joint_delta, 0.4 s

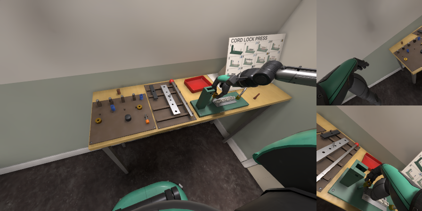R joints 50 106 -60 119 74 -34 30, 435 -440 92, 1 1 -100, 100 -3 1, 13, tips 14 32 124, 24 60 126, 6 60 125, -10 42 58, -22 41 52. L joints 94 101 -41 129 101 -91 32, 351 349 370, 0 0 -100, -100 0 0, 96, tips 15 12 123, 21 -106 124, 4 -106 125, -13 -107 122, -28 -104 102. Torso joints 221. Base. Head -18 42. Camera 144 -26 480, 60 -23 -77, -31 -95 5

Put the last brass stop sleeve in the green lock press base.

R494492492496482510512487t502507498i499495499m500498499r500500500l500500500 B500500500
